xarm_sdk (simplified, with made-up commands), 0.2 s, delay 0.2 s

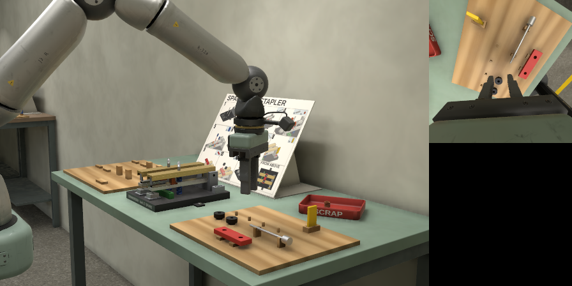R 560 -226 105, 0 0 -100, -88 -48 0, 30. Base. Camera -118 -1070 373, 56 81 -16, 82 -57 0
arm.set_servo_cartesian([559.7, -226.0, 105.1, 179.9, 0.0, -61.2])
arm.set_gripper_position(233)
base.move(0.0, 0.0, 0.0)

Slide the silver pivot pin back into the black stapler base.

arm.set_servo_cartesian([545.8, -324.6, 101.0, 180.2, -0.2, -80.7])
